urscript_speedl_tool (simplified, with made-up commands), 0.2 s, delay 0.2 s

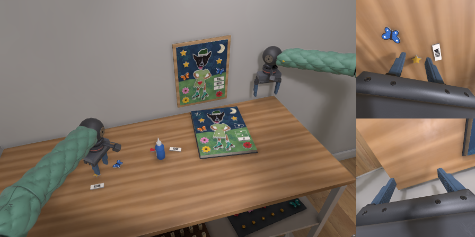R 408 751 1109, 0 100 0, -100 0 -9, 99. L -366 780 679, -10 99 4, -37 0 -93, 46. Base. Camera 835, -4 63 78, 100 7 0

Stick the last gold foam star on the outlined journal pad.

right: speedl(in_tool([0.000, 0.000, 0.000, 0.00, 0.00, 0.00]), a=5)
right: rq_move(26)
left: speedl(in_tool([-0.015, 0.004, 0.034, -0.01, -0.02, 0.02]), a=5)
left: rq_move(148)
set_base([0.000, 0.000, 0.00])
